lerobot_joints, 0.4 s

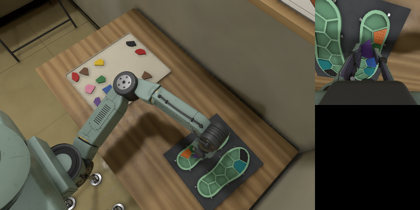R joints -20 103 79 100 -105 -98 90, 645 -260 69, -1 0 -100, -13 99 0, 33. Torso joints 569. Base. Camera 393 -278 962, 27 30 -91, 75 -66 0
{"j1.pos": -19.9, "j2.pos": 103.1, "j3.pos": 79.1, "j4.pos": 100.1, "j5.pos": -105.2, "j6.pos": -98.4, "j7.pos": 89.7, "grip.pos": 28, "t1.pos": 569.1, "forward.pos": 0.0, "left.pos": 0.0, "turn_left.pos": 0.0}

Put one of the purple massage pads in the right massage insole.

{"j1.pos": -6.5, "j2.pos": 102.1, "j3.pos": 80.3, "j4.pos": 94.0, "j5.pos": -102.8, "j6.pos": -98.7, "j7.pos": 108.2, "grip.pos": 20, "t1.pos": 569.1, "forward.pos": -0.2, "left.pos": 0.1, "turn_left.pos": 0.0}
